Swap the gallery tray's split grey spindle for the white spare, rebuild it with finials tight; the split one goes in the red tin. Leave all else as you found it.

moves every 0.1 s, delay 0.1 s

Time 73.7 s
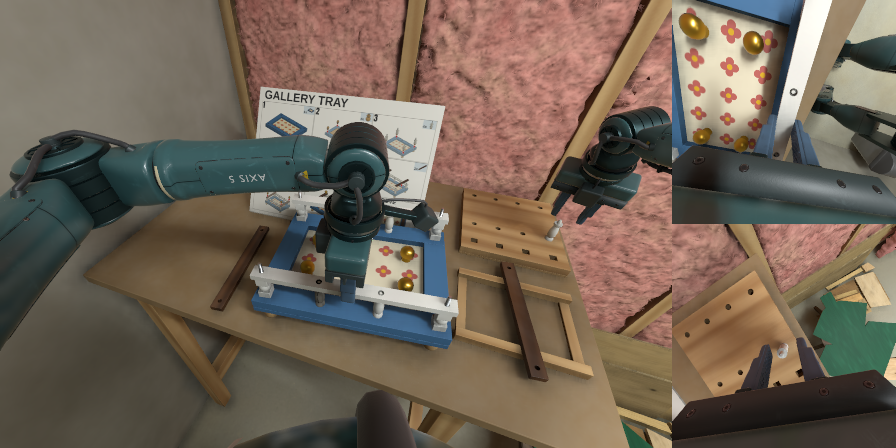C541 R620598369518595523579500439035e611534281 L506589316500600500479500402021e430543317 E507541

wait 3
L500485500
L500471501
L500468504
L501473509
L504489520
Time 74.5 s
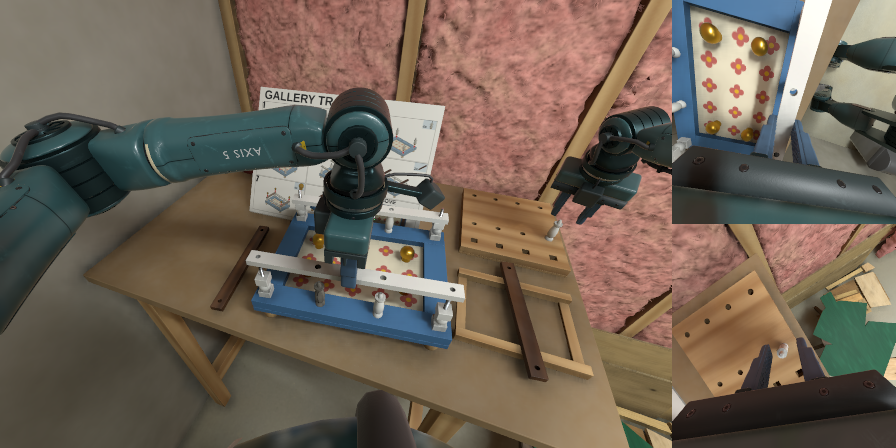C541 R620598369518595523579500439035e611534281 L506578317501600500479501402021e431536317 E507541

L507506532
L508521537
L508530538
L507537533
L506540526501501499500
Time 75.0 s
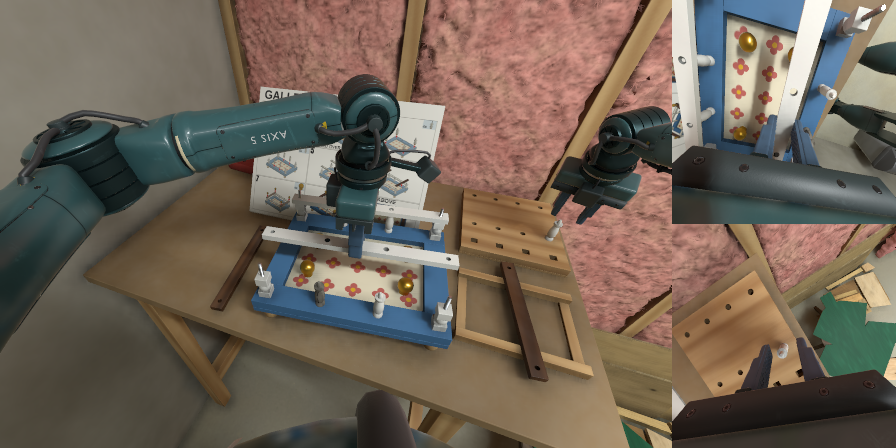C541 R620598369518595523579500439035e611534281 L509584333500600500479500402021e436540318 E507541

L504537515
L502530505
L500517500
L500505500500500500500
hold
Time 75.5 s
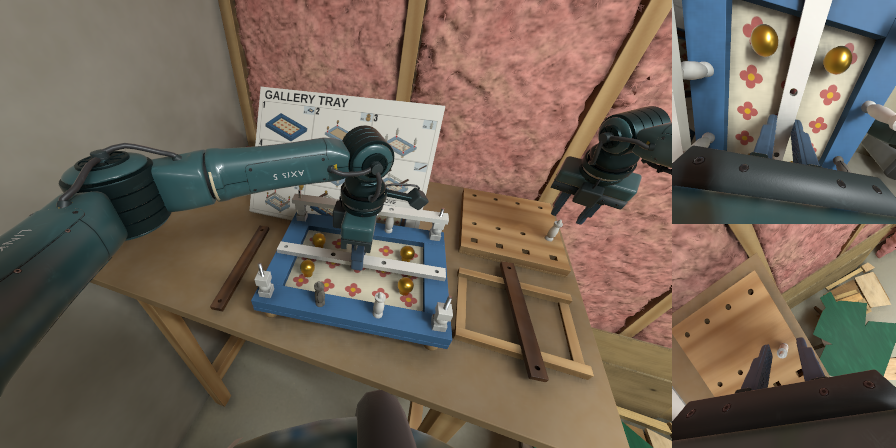C541 R620598369518595523579500439035e611534281 L511601341501600500479501402021e438547317 E507541

hold
L500500499500500500510
L500500499500500500509
L500500500
hold
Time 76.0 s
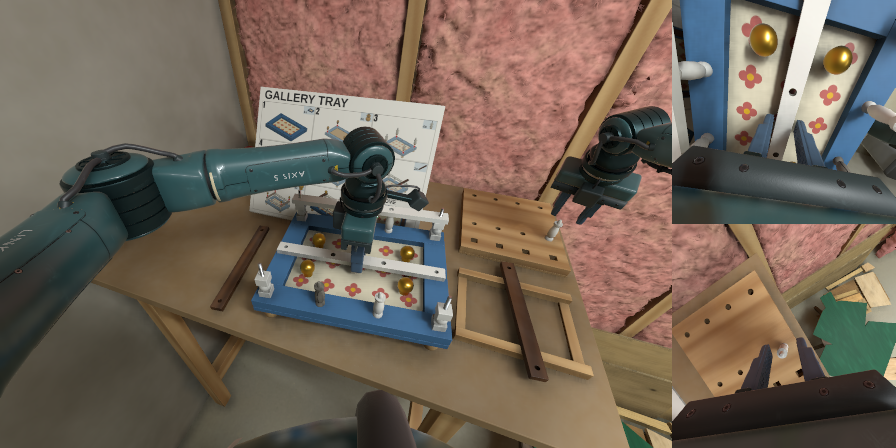C541 R620598369518595523579500439035e611534281 L511601340501600500479500402030e439547317 E507541

L500498500500499500500
L499489499499493500500
L497478496497485500504
L492471489494471502500
L487469482491457503500
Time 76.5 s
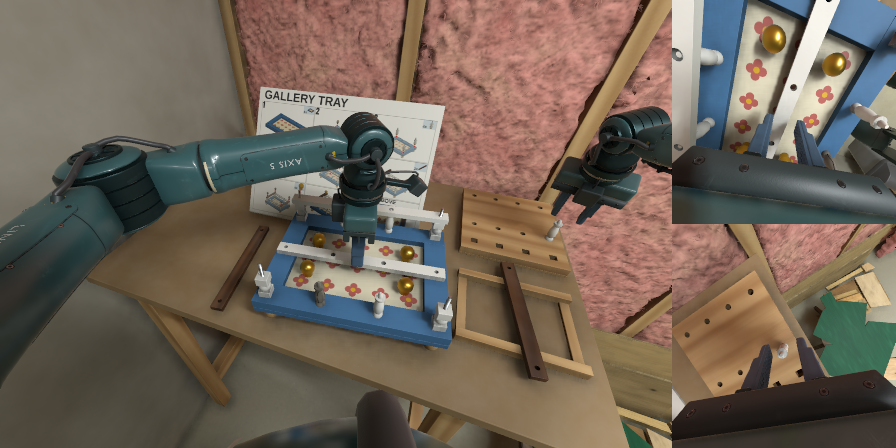C541 R620598369518595523579500439035e611534281 L510594339501600497496497400034e438545317 E507541

L482470476490451505500
L478473472490451507500e478482498
Re500501500 L477477470490451510500e477478497
Re500501500 L478484470490451512500e478485496
L482494474490452513500
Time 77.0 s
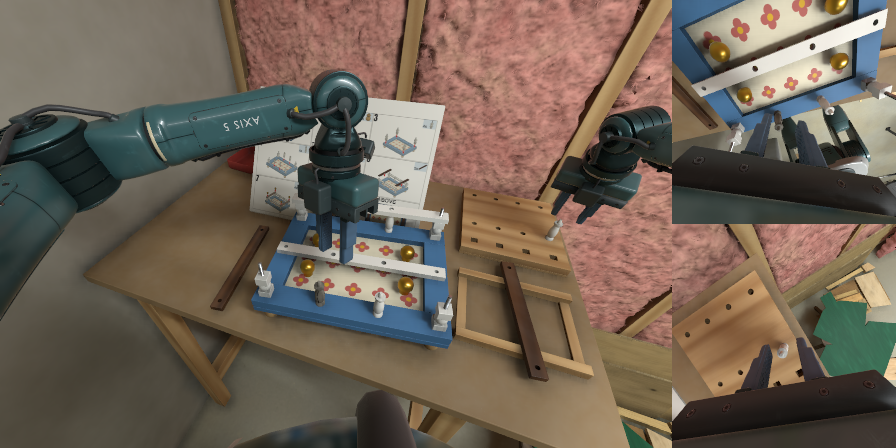C541 R620598369518595523579500439035e611534281 L499579325500598478578487438034e428537317 E507541

L486504481491455514500
R500500500 L492513489493469511500
L497518495496484506500
L500513498498494502500
L500505500
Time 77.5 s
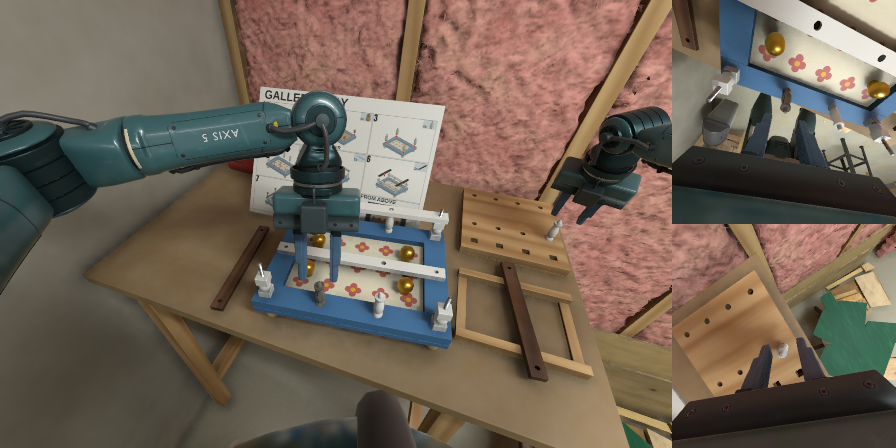C541 R620598368518595523579500439035e611534281 L494585317499594466600499493034e422538315 E507541

hold
L500501500
hold
hold
hold
R496506500 L500506501501499501500
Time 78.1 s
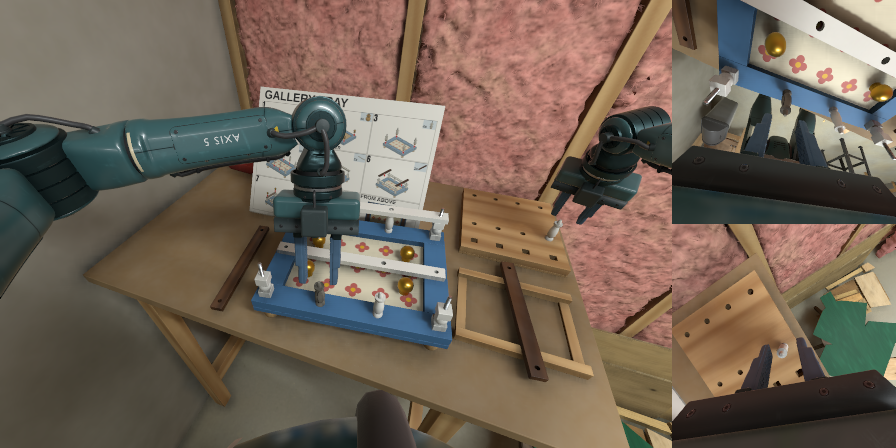C541 R620598369518595523579500439035e611534281 L494585317499594465600498493034e422539315 E507541

R493512500500500500491 L500513501501499501492
R495517500 L501519500
R498519500 L500521500
R500519500 L500520500501500500500
R500515500 L500517500
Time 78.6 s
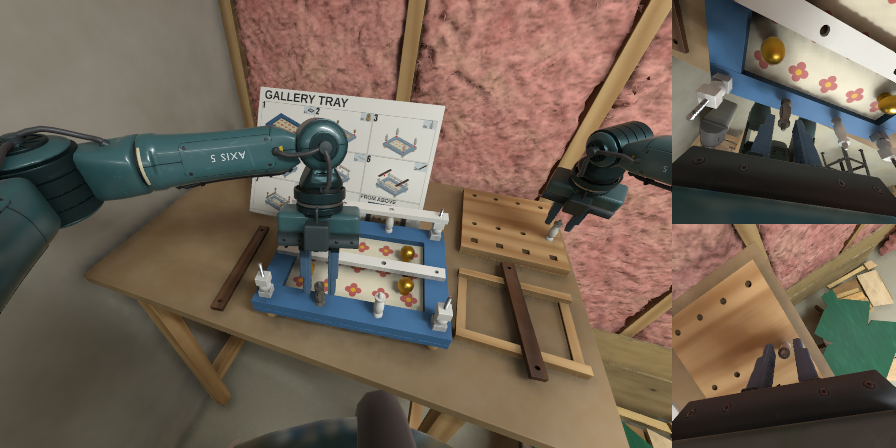C541 R618606368518596523579500439026e610538282 L494594318499594466600499494026e422543315 E507541

R500510500 L500512500
R500505500 L500506500
L500502500
hold
R500500500500500500482 L500500500500500500482
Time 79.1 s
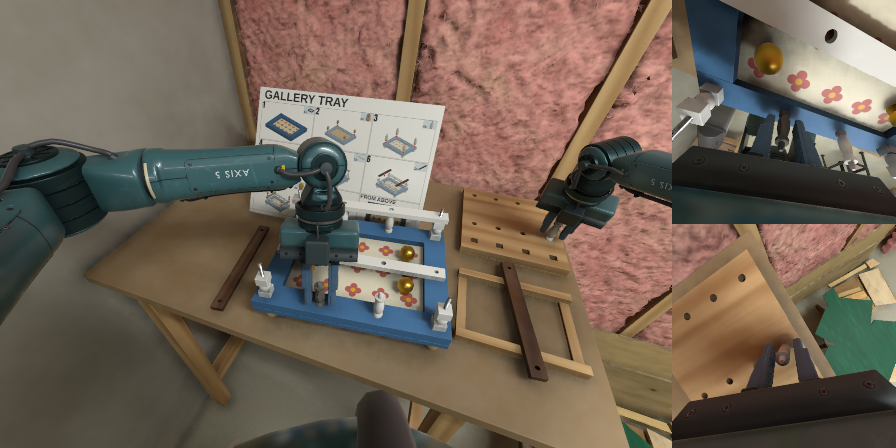C541 R618610368518595523579500439026e610539282 L494598318499594467600499494026e422544315 E507541

hold
hold
hold
hold
hold
R500487500 L500492500
